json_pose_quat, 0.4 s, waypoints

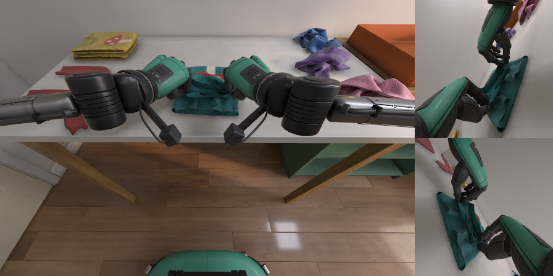R 581 -69 842, 61 -2 -79, 67 55 50, 0, tips 17 39 124, 22 53 127, 7 52 126, -13 47 122, -28 48 109. L 581 66 841, 60 -1 -80, -62 62 -48, 0, tips 16 -39 124, 23 -52 126, 6 -50 127, -12 -47 122, -28 -49 109. Base. Head 0 32. Camera 247 0 1084, 59 0 -81, 0 -100 0
{"right": {"position": [0.581, -0.069, 0.842], "rotation": [0.286, 0.454, 0.831, 0.144], "gripper": 0.000, "thumb": [0.017, 0.039, 0.124], "index": [0.022, 0.053, 0.127], "middle": [0.007, 0.052, 0.126], "ring": [-0.013, 0.047, 0.122], "little": [-0.028, 0.048, 0.109]}, "left": {"position": [0.581, 0.066, 0.841], "rotation": [0.284, -0.410, 0.855, -0.145], "gripper": 0.000, "thumb": [0.016, -0.039, 0.124], "index": [0.023, -0.052, 0.126], "middle": [0.006, -0.050, 0.127], "ring": [-0.012, -0.047, 0.122], "little": [-0.028, -0.049, 0.109]}, "base": [0.000, 0.000, 0.000], "head": [-0.001, 0.559]}

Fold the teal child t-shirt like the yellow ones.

{"right": {"position": [0.580, -0.069, 0.840], "rotation": [0.289, 0.454, 0.830, 0.145], "thumb": [0.020, 0.074, 0.106], "index": [0.019, 0.031, 0.116], "middle": [0.005, 0.040, 0.120]}, "left": {"position": [0.580, 0.067, 0.840], "rotation": [0.286, -0.408, 0.855, -0.145], "thumb": [0.020, -0.073, 0.107], "index": [0.019, -0.031, 0.116], "middle": [0.005, -0.037, 0.120], "little": [-0.027, -0.049, 0.109]}}
